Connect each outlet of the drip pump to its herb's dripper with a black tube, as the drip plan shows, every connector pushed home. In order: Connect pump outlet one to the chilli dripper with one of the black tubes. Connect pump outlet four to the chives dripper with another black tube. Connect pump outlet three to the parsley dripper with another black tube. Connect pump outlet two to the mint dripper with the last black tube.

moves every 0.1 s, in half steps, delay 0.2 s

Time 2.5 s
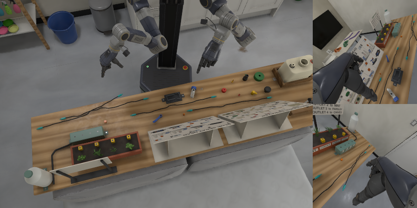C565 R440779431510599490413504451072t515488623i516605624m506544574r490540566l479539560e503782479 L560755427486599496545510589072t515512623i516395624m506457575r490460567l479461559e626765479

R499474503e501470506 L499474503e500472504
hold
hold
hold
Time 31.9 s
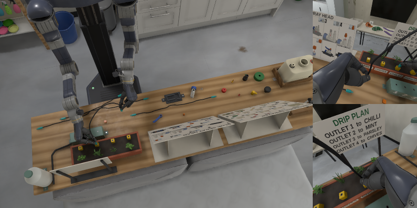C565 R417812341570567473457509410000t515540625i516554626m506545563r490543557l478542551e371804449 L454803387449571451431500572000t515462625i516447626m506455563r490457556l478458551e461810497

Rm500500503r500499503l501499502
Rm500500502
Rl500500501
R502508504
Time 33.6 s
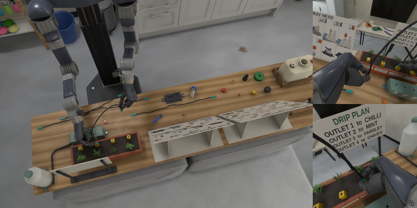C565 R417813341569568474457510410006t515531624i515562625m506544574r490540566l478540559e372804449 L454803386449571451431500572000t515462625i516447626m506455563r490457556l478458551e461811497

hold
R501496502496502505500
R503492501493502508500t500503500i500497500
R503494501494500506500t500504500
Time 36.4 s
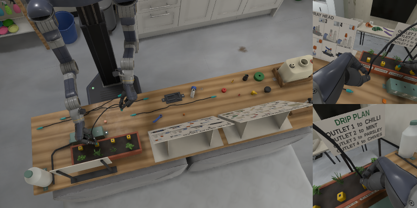C565 R417814340568566468456502410000t516540624i517551625m506544564r491541557l478541552e371805451 L454803387449571451431500572000t515462625i516447626m506455563r490457556l478458551e461810497

Rr499502499
R497550506510500506500
hold
hold
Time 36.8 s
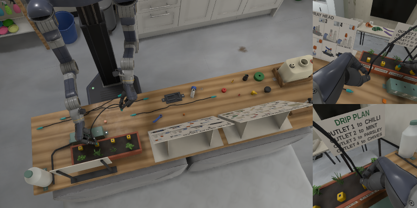C565 R417814340568566468456502410000t516540624i517551625m506545563r490542556l478542551e371805451 L454803387449571451431500572000t515462625i516447626m506455563r490457556l478458551e461810497

R497544506
R497534506
R498522505
R498510505
R497502504
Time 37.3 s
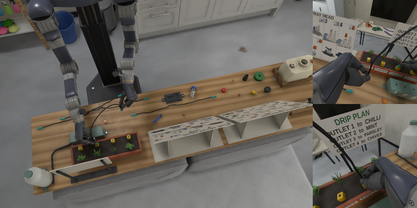C565 R417814340567567469456503410000t516540624i517551625m506545563r490542556l478542551e371805451 L454803387449571451431500572000t515462625i516447626m506455563r490457556l478458551e461811497

R497496504t506542474i509458470
R498496505t504532483i506468481m500499503r500500502l500499501
Rt502511495i502491495m500499506r500499504l501499503
Rt500494500i499508500m500499510r500499506l501498507
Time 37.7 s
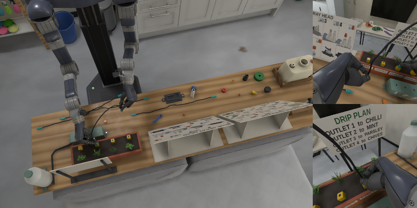C565 R417814340566569471456505410000t515540624i517551625m506545563r490542556l478542551e372805450 L454803386449571451431500572000t515462625i516447626m506455563r490457556l478458551e461811497

Rt500493500i498510500m500500509r500499504l501498506
Rt500491501i498510500
Rt500495501r500500502l500499502
Rt500499500i500502500l500500502
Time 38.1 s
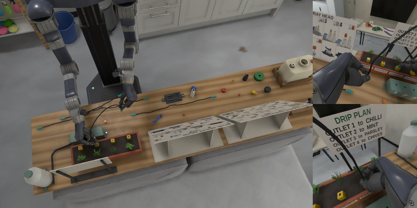C565 R417814341566569471456505410000t515537624i516558625m506544572r490541562l479540557e372805450 L454803386449571451431500572000t515462625i516447626m506455563r490457556l478458551e461811497

R498498501t500499500r500500502
R495498503t500500499r500500502
R489494506
R479484511r500499501
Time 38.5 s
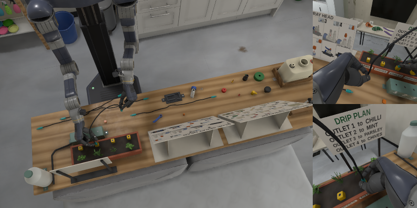C565 R417813341566569471456505410006t515532625i516562625m506544574r490541564l478539559e372804450 L454803386449571451431500572000t515462625i516447626m506455563r490457556l478458551e461811497

R470474516r500499501 L498500501
R462468527 L487502498500498500500
R459464538t500500501 L472504495500496500500
R459470554 L451508493500494500500
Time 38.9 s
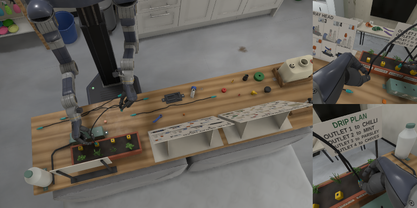C565 R413810342566569471456505410006t515532624i516562625m506544574r490540566l478539560e370805451 L454803386449571451431500572000t515462625i516447626m506455563r490457556l478458551e461810497

R460478565 L431512485500492500500
R455490568500498500500 L415516478500488500500
R448500564500496500500 L409520470500488500500
R435508549498492501500 L414522458500488500500
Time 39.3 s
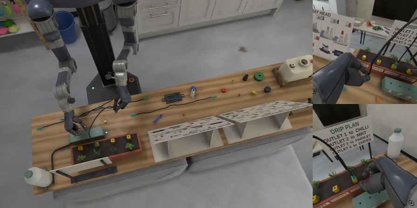C565 R404804354566569471456504410006t515531625i516562625m506544574r490540566l478539560e366808459 L444805384451571449428500569000t515462625i516447626m506455563r490457556l478458551e461810495

R427514533498490501500 L426522447498488501500
R417516515497488504500 L442526443498490501500t500486496i502513496
R414518505497486504500 L456532444500494500500
R421518502496486502500 L470532457500496500500t501484495i503515495
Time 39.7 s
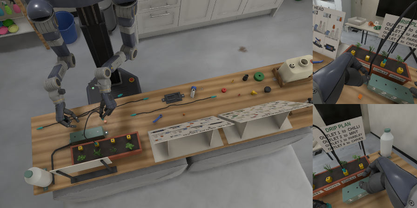C565 R390805365567569474460503408006t515532625i516562625m506544574r490540566l478539560e362810470 L425810374456571444421500562000t515462625i516447626m506455563r490457556l478458551e457808483

R433514502496488502500 L481528474t501483494i503518493
R452508503499492503500 L491520487t501485495i503516494
R470504503499494503500 L498512496t500488496i502513496
R488502502
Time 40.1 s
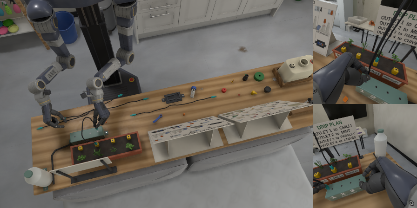C565 R372809365568570479470501405006t515532625i516562625m506544574r490540566l478539560e361810469 L417817364459571443419500559000t516461625i517446626m506455563r490457556l478458551e454805475

hold
hold
hold
hold
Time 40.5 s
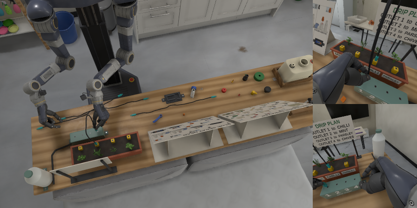C565 R368810365568571480472500404006t515532625i516562625m506544574r490540566l478539560e361810467 L417819363458571443419500559000t516461625i517446626m506455563r490457556l478458551e453805475

R504500503 L504498503
hold
R503498501
hold
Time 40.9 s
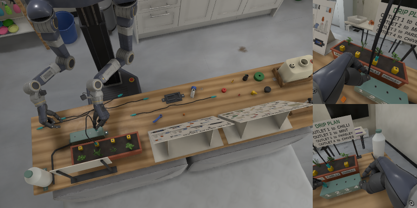C565 R368810365568571480472500404006t515532625i516562625m506544574r490540566l478539560e361810467 L417819363458571443419500559000t516461625i517446626m506455563r490457556l478458551e453805475

hold
hold
hold
L497502506492500498500t500486495i501515494
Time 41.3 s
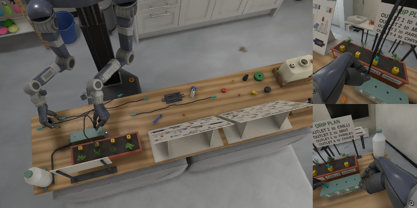C565 R368810365568571480472500404006t515532625i516562625m506544574r490540566l478539560e361810467 L417819363458571443419500559000t516461625i517446626m506455563r490457556l478458551e453805475

L496506509485500497500t500485495i502516494
L499508507i503517494
L505506502t501485495
L508506498
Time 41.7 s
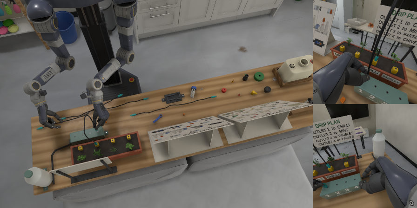C565 R368810365568571480472500404006t515532625i516562625m506544574r490540566l478539560e361810467 L416819364459568439419505559000t515461625i516445627m506455563r490457556l478458551e454806477

L508506498
L504506500
L502508504
L501516506
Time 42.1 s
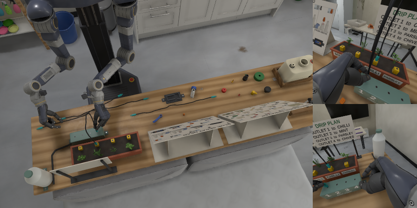C565 R368810365568571480472500404006t515532625i516562625m506544574r490540566l478539560e361810467 L417821363459567438419505559000t517461625i518446626m506455563r490457556l478458551e454806478

L501524506t500482493i501519492
R501500502 Lt500479492i502522491
L502520504t499477490i500524489
Lt498474489i499526488
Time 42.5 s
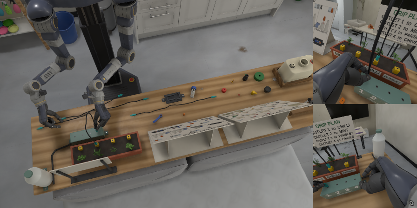C565 R368810365568571480472500404006t515532625i516562625m506544574r490540566l478539560e361810467 L417822363459566437419506559000t518461625i520446627m506455563r490457556l478458551e455806478

Lt501472488i503529486
Lt502471487i504530485
Lt502472488i505529486
Lt501478491i503523490
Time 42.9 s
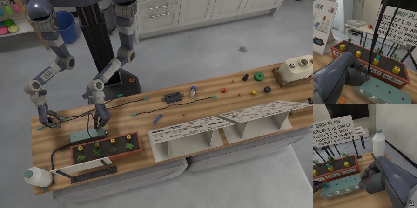C565 R368810365568571480472500404006t515532625i516562625m506544574r490540566l478539560e361810467 L418822364459566437419506559000t516461625i517446626m506455563r490457556l478458551e455806479

Lt501483494i503518493m500500501r500500501l500500501
Lt500489497i501512496m500501503r500501502l501501502
Lt500488496i501513495m500501504r500501503l501501503
Lt500486496i501514495r500501503
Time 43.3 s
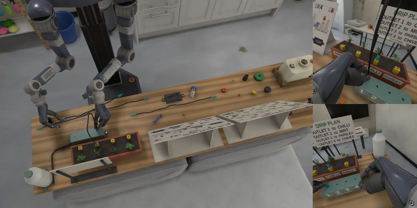C565 R368810365568571480472500404006t515532625i516562625m506544574r490540566l478539560e361810467 L418822364459566437419506559000t517461625i518446626m506455563r490457556l478458551e455807479

Lt500485495i502516494
Lt500484495i502517494
Lt500487496i502515495
L501516502t500489497i502512496m500500501l500501501
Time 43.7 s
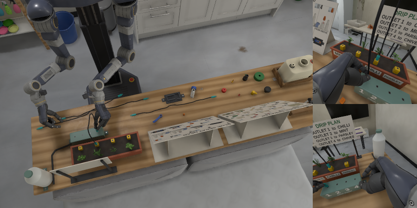C565 R368810365568571480472500404006t515532625i516562625m506544574r490540566l478539560e361810467 L418822364459566437419506559000t516461625i516446626m506456567r490459560l479459554e455807479

L501510502t500488496i502512496m500500502r500500501
L498500501t500486495i502513495
L498492501t500485495i502514495
L498488501t501484495i503515495m500500499
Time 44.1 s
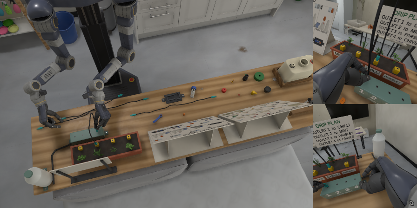C565 R368810365568571480472500404006t515532625i516562625m506544574r490540566l478539560e361810467 L418821364459566437419505559000t516462626i517447626m506456568r490459560l478460555e455806478

L499486503499500498500t501482494i503516494r500500499l500499499
L499488503t501481493i503517493m500500498r500499498l500499498
Lt499484494i500516494m500500497r500500497
Lr500499497l501499498
